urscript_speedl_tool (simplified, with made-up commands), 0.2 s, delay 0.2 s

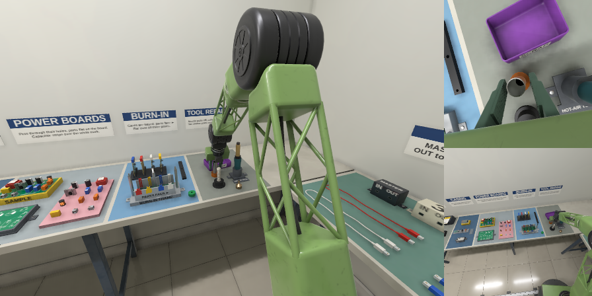R -36 440 823, -11 90 41, 96 0 26, 42. Base. Head -10 22. Camera 1248, 0 37 93, 100 0 0

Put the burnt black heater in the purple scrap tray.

speedl(in_tool([0.056, 0.003, -0.123, -0.08, 0.08, 0.11]), a=5)
rq_move(152)
set_base([0.000, 0.000, 0.00])
set_head([0.00, 0.00])
